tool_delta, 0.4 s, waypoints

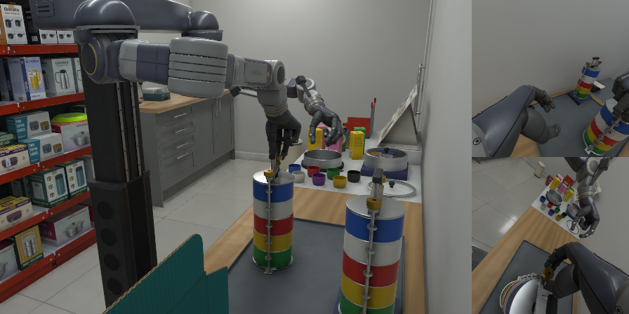R 103 290 978, -6 99 -10, 51 11 85, 18, tips 15 30 124, 24 63 125, 6 64 125, -10 42 56, -22 42 51. L 252 289 1122, -36 70 -61, -81 9 57, 32, tips 15 -23 124, 23 -70 125, 6 -70 125, -10 -41 66, -21 -39 59. Base. Camera 575, -1 29 96, 100 2 0

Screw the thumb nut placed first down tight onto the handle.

R500500501500510581485t501512497i499495499m500493497r500501499l500500500 L500500500500500500501t500500500m500500500r500500500l500500500 B500500500
